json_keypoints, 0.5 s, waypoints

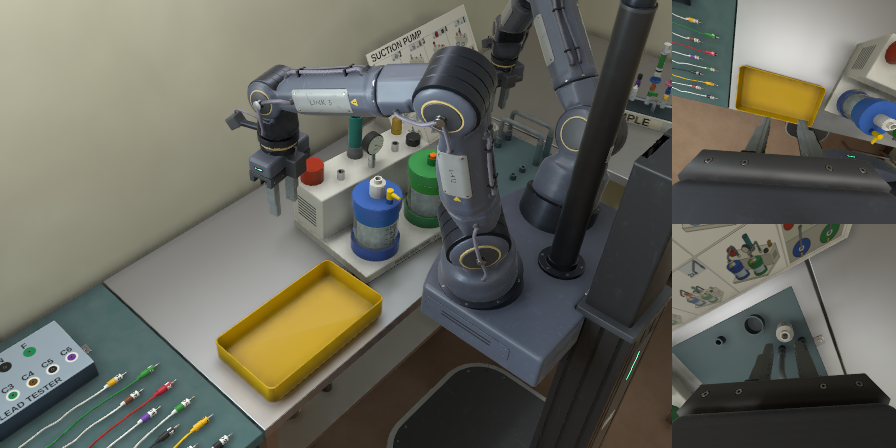R 437 -473 103, 0 0 -100, -34 -94 0, 30. L 350 376 324, -1 0 -100, 17 -99 0, 39. Base. Camera -383 999 1121, 52 -54 -66, -72 -70 0
{"right": {"points": [436.7, -473.3, 222.6, 445.5, -449.8, 102.6, 428.3, -496.7, 102.5]}, "left": {"points": [350.6, 376.7, 443.7, 354.9, 347.6, 323.8, 344.8, 405.3, 323.7]}, "base": [0.0, 0.0, 0.000]}

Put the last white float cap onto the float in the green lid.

{"right": {"points": [436.3, -474.6, 165.4, 445.0, -450.8, 45.5, 428.1, -497.8, 45.3]}, "left": {"points": [350.6, 376.5, 444.0, 354.8, 347.5, 324.0, 344.8, 405.2, 324.0]}}
